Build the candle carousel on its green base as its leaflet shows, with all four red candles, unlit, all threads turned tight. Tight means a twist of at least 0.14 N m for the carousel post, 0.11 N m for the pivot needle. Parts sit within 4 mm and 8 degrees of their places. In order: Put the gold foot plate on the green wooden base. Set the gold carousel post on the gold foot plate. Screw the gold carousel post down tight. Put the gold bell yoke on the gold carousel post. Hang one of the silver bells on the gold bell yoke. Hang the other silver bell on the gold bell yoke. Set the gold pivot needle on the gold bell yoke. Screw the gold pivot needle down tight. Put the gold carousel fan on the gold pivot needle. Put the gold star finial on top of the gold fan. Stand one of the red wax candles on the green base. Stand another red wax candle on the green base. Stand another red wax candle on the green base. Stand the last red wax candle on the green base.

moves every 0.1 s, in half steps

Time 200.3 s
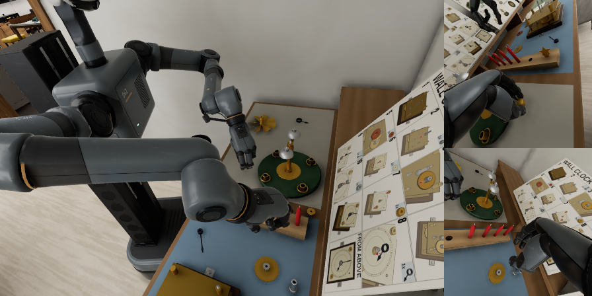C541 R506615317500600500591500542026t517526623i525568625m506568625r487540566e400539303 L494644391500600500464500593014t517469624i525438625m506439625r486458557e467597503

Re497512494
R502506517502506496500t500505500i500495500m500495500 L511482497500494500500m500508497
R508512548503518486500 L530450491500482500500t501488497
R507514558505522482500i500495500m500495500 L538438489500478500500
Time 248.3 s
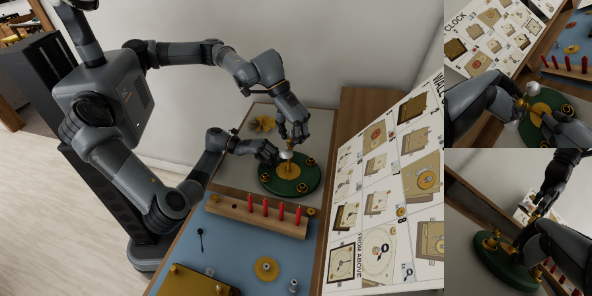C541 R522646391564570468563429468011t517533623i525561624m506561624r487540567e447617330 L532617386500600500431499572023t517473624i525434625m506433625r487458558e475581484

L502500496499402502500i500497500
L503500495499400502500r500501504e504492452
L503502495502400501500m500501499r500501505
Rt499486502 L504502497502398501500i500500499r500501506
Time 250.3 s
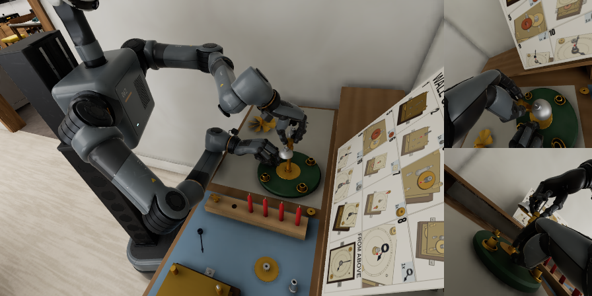C541 R522646391564570468563429468012t517533623i525561624m506561624r487540567e447617330 L532617385500600500403500475014t517469624i525439625m506438624r487460564e475579464

Li499508498r500500497
L503502499500504500500r500500497
L503502499500538500500r500500497
Rt498488502 L500500500500576500500
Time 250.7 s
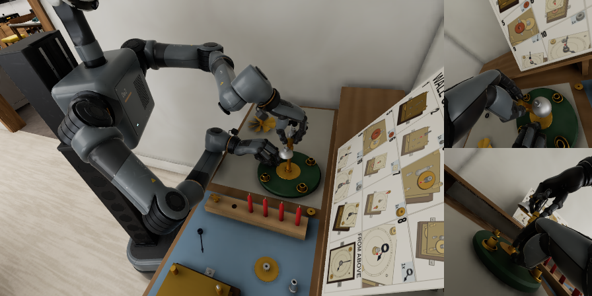C541 R522646391564570468563429468012t517533623i525561624m506561624r487540567e447617330 L532617385500600500400500495014t516469624i525440625m506438624r487460560e475579467

L499500502500594500500m500505498r500499497e505502578
L499502502498598499500
L499502502498598499500
L501502503500596500500r500499499
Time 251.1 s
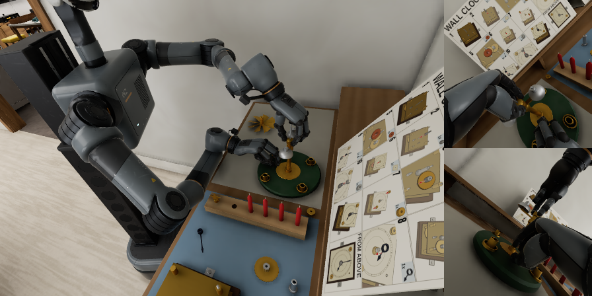C541 R522646391564570468563429468011t517533623i525561624m506561624r487540567e447617330 L532617385500600501422500563013t517469624i525439625m506438624r487459558e476580482

L501502503500598500500
Rt499488502 L501502503497592501500
L502500501497562501500i499508497r500499499
Rt499488503 L502500501497526501500
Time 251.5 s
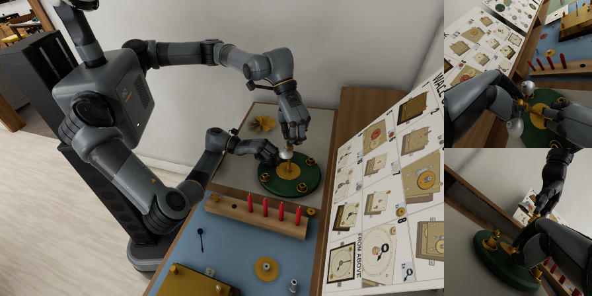C541 R522646391564570468563429468011t517533623i525561624m506561624r487540567e447617330 L532617385500600500467500594013t517469624i525439625m506438624r486458557e476580482

hold
L502500501500500500500
Lt501490497i499507498m500504498
L500500500500496500500t500496499i500503499m500502499
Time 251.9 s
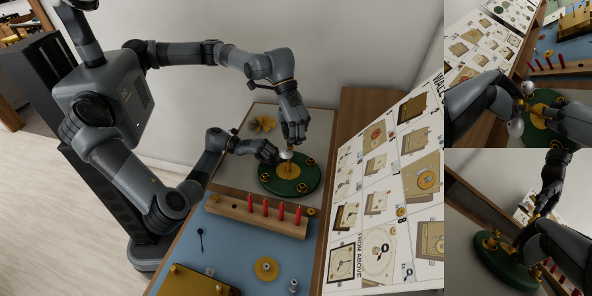C541 R522646391564570468563429468011t517534624i525561624m506561624r487540567e447617330 L532617386500600500467500595014t517469624i525439625m506438624r486457556e476580482

L500500500500492500500t500501500i500499500m500499500
Rt499487501 Lt500501500i500499500
L503502499502496501500t500502500i500499500m500499500
Rt499486501 L503502499502466501500t500502500i500498500m500498500e498512504
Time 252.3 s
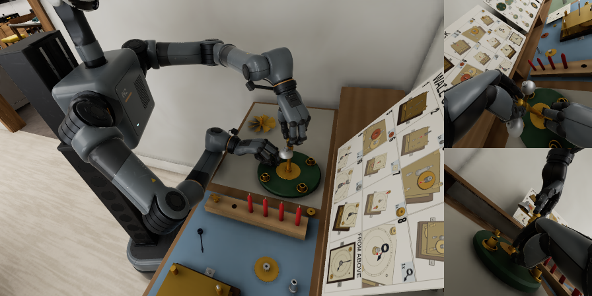C541 R522646391564570468563429468011t517533623i525561624m506561624r487540567e447617330 L532617386500600500460500592018t516471624i525437625m506436625r486457556e476580483

L501502498501424503500t500505500i500495500m500496500r500500501
L501502498499404502500t500503500i501495499r500501505
L502500496500402500500i500497499m500498500r500503506
L503500495500400500500r500502507
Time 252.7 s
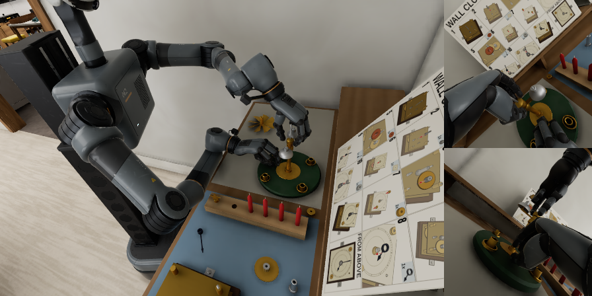C541 R522646391564570468563429468012t517533623i525561624m506561624r487540567e447617330 L532617385499600500410499544025t516474624i525432624m506433625r487460562e475582481

Rt499487503 L503500495500398500500t500499500r500501505
L504502497502398501500i500501500r500500504
L503502499502400501500e493484409
L501502498503434499500
